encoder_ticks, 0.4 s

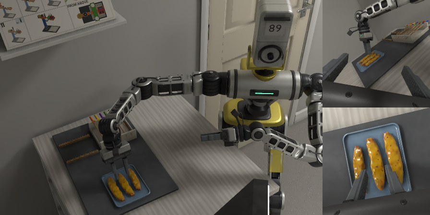R joints 90 84 -86 69 -75 80 -50, 439 -563 68, 30 21 -93, 57 -82 0, 36. L joints 54 4 -69 112 -138 35 -25, 316 -245 166, 10 -99 -12, -77 -1 -64, 110. Torso joints 307. Base. Camera 1477 -255 1258, -77 -10 -63, -10 99 -4
3076,3000,1070,2838,1194,2957,1478,36,2657,2089,1261,3320,479,2444,1766,110,307,0,0,2048

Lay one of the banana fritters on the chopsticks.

3029,2981,1051,2832,1212,2892,1473,36,2657,2089,1261,3320,479,2444,1766,110,307,0,0,2048
